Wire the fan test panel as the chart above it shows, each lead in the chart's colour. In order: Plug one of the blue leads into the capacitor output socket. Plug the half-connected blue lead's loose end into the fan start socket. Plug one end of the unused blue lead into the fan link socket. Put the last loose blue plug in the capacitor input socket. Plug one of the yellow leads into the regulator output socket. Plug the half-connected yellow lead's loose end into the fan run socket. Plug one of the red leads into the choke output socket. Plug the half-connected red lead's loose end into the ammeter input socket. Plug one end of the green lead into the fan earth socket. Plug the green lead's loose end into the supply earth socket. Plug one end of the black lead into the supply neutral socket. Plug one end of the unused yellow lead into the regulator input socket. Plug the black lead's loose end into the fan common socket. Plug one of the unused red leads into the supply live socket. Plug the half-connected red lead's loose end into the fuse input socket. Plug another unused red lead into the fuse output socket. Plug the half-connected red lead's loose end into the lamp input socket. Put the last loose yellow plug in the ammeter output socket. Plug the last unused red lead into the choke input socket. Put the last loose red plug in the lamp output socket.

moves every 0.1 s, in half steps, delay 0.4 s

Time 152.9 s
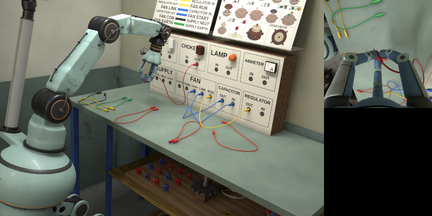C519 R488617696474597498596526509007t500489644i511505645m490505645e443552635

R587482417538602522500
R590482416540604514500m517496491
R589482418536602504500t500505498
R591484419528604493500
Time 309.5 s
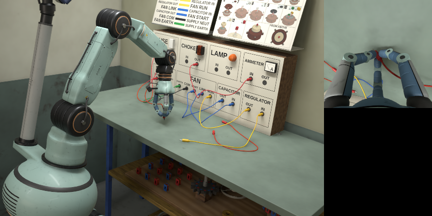C519 R510641640504597476483525595008t500487644i511505645m490505645e456540597

R544444529465426481500
R544448529465426481500m516495491
R545450527463424480500
R543454527463424480500i484496491m516496491
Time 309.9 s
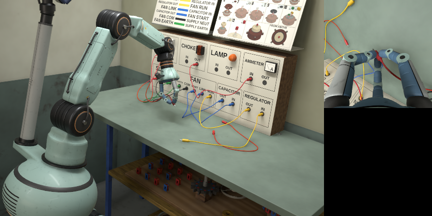C519 R520626646526589464451545575008t500488644i511505645m490505645e456541601

R543456527465424479500
R545458527465424479500
R548458529465424481500t500505498
R550460530465424481500
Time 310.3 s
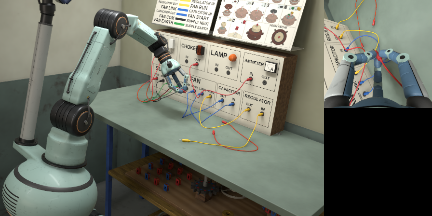C519 R530614652558574465430567525007t500488644i511505645m490505645e453541602

R555460533465426481500i483496491
R561462535466426482500
R565470541470434484500t500504498
R564478543474442485500m517495491
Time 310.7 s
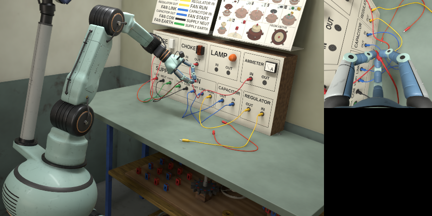C519 R541604659581557488442575468007t500488644i511505645m490506645e450537597

R552488540483460490500
R536496528494480495500
R519500516499492497500
Rm517496490
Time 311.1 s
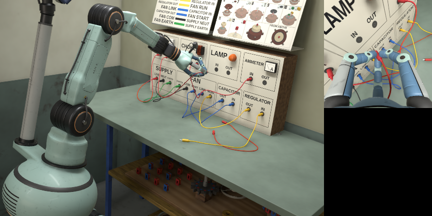C519 R554596668586548519479567428007t500488644i511505645m490506645e450536592

Rm518496490
Rt500503498i483495490
Ri483496490m517496490
Ri483496491
